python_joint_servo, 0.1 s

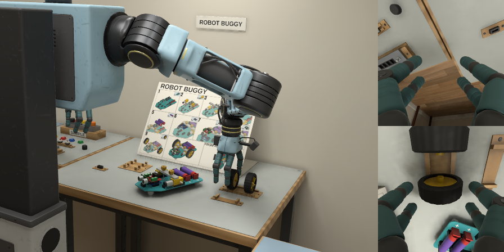R joints 48 56 -71 92 -113 75 36, 460 -298 45, -1 0 -100, -100 1 1, 80, tips 19 -48 131, 19 48 131, -19 48 131, -19 -48 131. L joints 89 56 -111 112 -99 80 -60, 404 259 130, -9 15 -98, -47 -88 -9, 54, tips 18 35 130, 19 -35 131, -19 -35 131, -19 35 131. Torso joints 781. Base. Camera -739 -737 534, 87 42 -25, 45 -89 4
right.servo_j([0.841, 0.970, -1.242, 1.607, -1.978, 1.301, 0.634])
right.gripper.move(0.080)
right.move_thumb(0.019, -0.048, 0.131)
right.move_index(0.019, 0.048, 0.131)
right.move_middle(-0.019, 0.048, 0.131)
right.move_ring(-0.019, -0.048, 0.131)
left.servo_j([1.551, 0.983, -1.934, 1.953, -1.735, 1.402, -1.050])
left.gripper.move(0.054)
left.move_thumb(0.018, 0.035, 0.130)
left.move_index(0.019, -0.035, 0.131)
left.move_middle(-0.019, -0.035, 0.131)
left.move_ring(-0.019, 0.035, 0.131)
torso.move(0.781)
base.move(0.000, 0.000, 0.000)

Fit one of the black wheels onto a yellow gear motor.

right.servo_j([0.836, 0.966, -1.244, 1.601, -1.984, 1.292, 0.634])
right.move_thumb(0.019, -0.049, 0.131)
right.move_ring(-0.019, -0.047, 0.131)
left.move_index(0.019, -0.036, 0.131)
left.move_middle(-0.019, -0.034, 0.131)
